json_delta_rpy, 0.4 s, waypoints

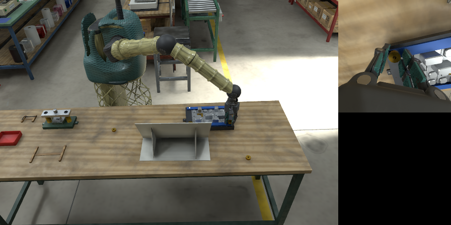R 906 -427 64, 0 0 -100, -96 27 0, 34. Base. Camera 925 -1811 1276, -23 73 -64, 97 25 -5

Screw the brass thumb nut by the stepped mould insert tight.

{"arm": {"position": {"x": -0.7, "y": -1.0, "z": 0.5}, "rotation": {"roll": 0.3, "pitch": -0.1, "yaw": 49.5}}}
